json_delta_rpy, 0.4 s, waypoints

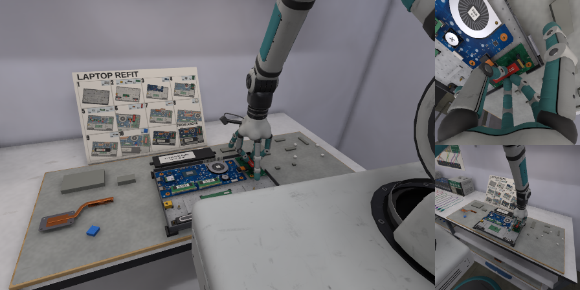R 588 -68 58, 0 0 -100, 8 -100 0, 11, tips 0 -13 146, 89 -29 145, 7 11 146, -8 11 146, -99 -32 141. Base. Camera -2 248 501, 81 -27 -52, -29 -96 5

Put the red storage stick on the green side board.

{"arm": {"position": {"x": 1.6, "y": -0.7, "z": -5.7}, "grip": 0.00, "thumb": {"thumb_x": 0.0, "thumb_y": 5.5, "thumb_z": -3.6}, "index": {"index_x": 0.3, "index_y": -0.3, "index_z": -0.2}, "middle": {"middle_x": -2.8, "middle_y": -5.6, "middle_z": -3.2}, "ring": {"ring_x": 2.4, "ring_y": -4.7, "ring_z": -2.4}, "little": {"little_x": -1.7, "little_y": -0.7, "little_z": -0.9}}, "base": {"forward": 0.0, "left": -0.2, "turn_left": 0.0}}
